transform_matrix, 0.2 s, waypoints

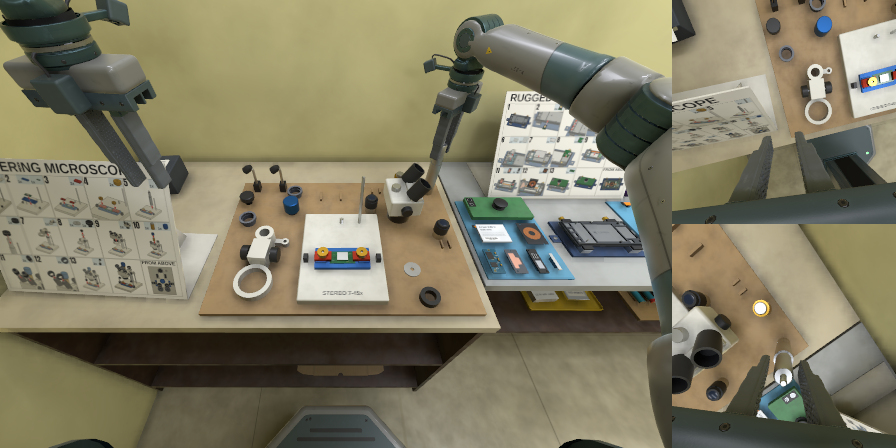R 763 -284 160, 0 0 -100, 70 -71 0, 41. L 467 297 300, 0 0 -100, -11 -99 0, 32. Base. Head 0 48. Camera 135 1 560, 67 0 -74, 0 -100 0
right matrix: 0.710 0.704 -0.001 0.763 0.704 -0.710 -0.003 -0.284 -0.003 0.001 -1.000 0.160; gripper: 0.041
left matrix: 0.994 -0.108 0.001 0.467 -0.108 -0.994 -0.001 0.297 0.001 0.001 -1.000 0.300; gripper: 0.032
base: 0.000 0.000 0.000
head: 0.001 0.835

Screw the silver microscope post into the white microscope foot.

right gripper: 0.013
head: -0.002 0.834
